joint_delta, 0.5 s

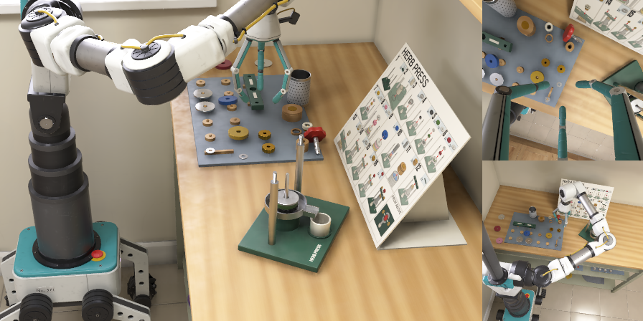R joints 111 58 -86 97 -80 106 -42, 517 -269 176, 0 0 -100, -12 -99 0, 62, tips 0 -37 199, 32 19 200, -32 18 199. Torso joints 270. Base. Camera 272 -1814 1025, 11 83 -55, 99 -12 2

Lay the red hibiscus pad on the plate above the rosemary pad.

R475349483537510434717501t500500500i500500499m500500500 T498 B500500500
